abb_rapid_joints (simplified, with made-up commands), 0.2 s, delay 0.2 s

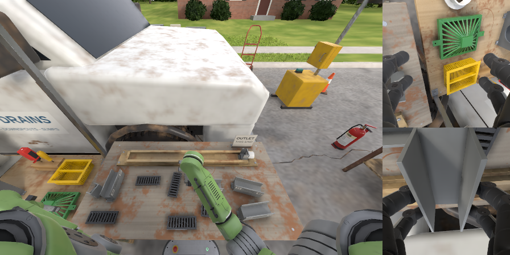R joints -35 -25 56 85 26 -114 -19, 465 10 988, 43 5 -90, 1 100 6, 49, tips 19 -33 146, 18 31 146, -18 32 146, -18 -33 146. L joints 71 -30 77 68 35 -108 -131, 237 638 1031, 15 42 -89, 5 90 43, 95, tips 18 56 146, 18 -56 147, -18 -56 147, -18 56 147. Torso joints 805. Base. Head 0 45. Camera 113 2 1654, 71 0 -71, 0 -100 0
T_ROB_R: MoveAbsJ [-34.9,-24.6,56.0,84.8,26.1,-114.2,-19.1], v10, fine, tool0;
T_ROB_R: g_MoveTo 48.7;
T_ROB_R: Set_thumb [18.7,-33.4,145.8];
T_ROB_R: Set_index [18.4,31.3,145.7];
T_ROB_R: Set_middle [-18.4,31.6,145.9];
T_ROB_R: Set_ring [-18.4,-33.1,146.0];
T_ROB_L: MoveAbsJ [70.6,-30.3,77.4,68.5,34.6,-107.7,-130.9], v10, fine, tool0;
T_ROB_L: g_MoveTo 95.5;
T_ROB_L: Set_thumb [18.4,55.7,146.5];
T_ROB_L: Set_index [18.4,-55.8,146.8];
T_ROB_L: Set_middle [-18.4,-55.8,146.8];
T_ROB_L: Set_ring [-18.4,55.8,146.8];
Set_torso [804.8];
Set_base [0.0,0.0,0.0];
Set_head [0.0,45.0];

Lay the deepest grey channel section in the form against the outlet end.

T_ROB_R: MoveAbsJ [-27.7,-20.6,60.0,77.3,22.9,-121.1,2.7], v300, fine, tool0;
T_ROB_R: g_MoveTo 34.0;
T_ROB_R: Set_thumb [18.6,4.0,130.0];
T_ROB_R: Set_index [18.4,-22.1,115.1];
T_ROB_R: Set_middle [-18.4,-22.4,115.1];
T_ROB_R: Set_ring [-18.4,22.4,115.2];
T_ROB_L: Set_thumb [18.4,55.8,146.4];
T_ROB_L: Set_index [18.4,-56.1,146.8];
T_ROB_L: Set_middle [-18.4,-56.1,146.8];
T_ROB_L: Set_ring [-18.4,56.1,146.8];
Set_base [-0.2,0.0,0.0];
Set_head [0.1,45.0];
